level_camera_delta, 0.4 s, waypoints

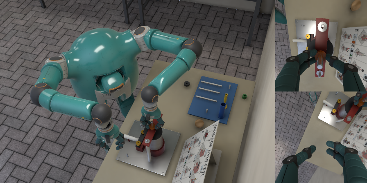R -213 1112 638, -1 100 1, 99 0 13, 27, tips 0 -22 145, 12 22 147, -12 21 147. L -49 1237 807, 0 100 0, 92 0 -38, 20, tips 0 19 145, 12 -18 146, -12 -19 146. Base. Camera 1463, -7 77 63, 100 10 0

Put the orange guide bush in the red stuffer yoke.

R499499500500500500501t500500500i500500500m500501500 L500505500501500499486t500491497i500507498m500507498 B500500500
